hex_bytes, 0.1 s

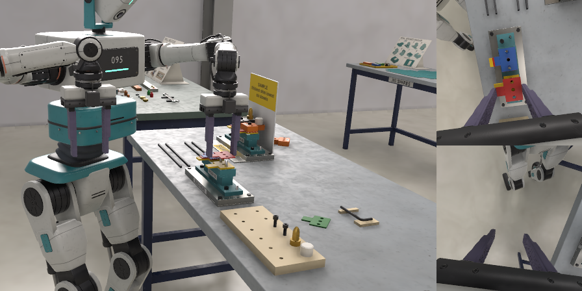R -312 393 1262, 0 100 0, 87 0 49, 70. L 30 422 1396, 0 100 0, 92 0 38, 63. Base. Camera 546, 1 28 96, 100 -5 0

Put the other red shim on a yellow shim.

800800800800800800739800802830800800800954800800800
